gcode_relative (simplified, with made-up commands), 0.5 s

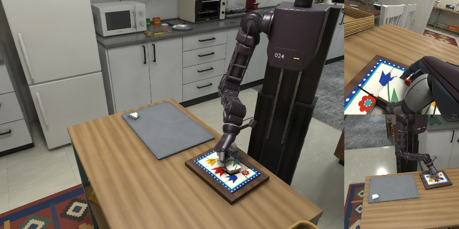R 462 -38 48, 18 43 -88, 92 -39 0, 31, tips 13 9 104, 13 68 106, 6 38 53, -9 35 47, -18 35 43. Base. Camera 1174 198 683, -71 -49 -50, -56 83 -2

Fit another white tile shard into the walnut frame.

G91 G1 X-0.6 Y2.1 Z-8.2 A-0.5 B0.3 C-0.5 S15.6
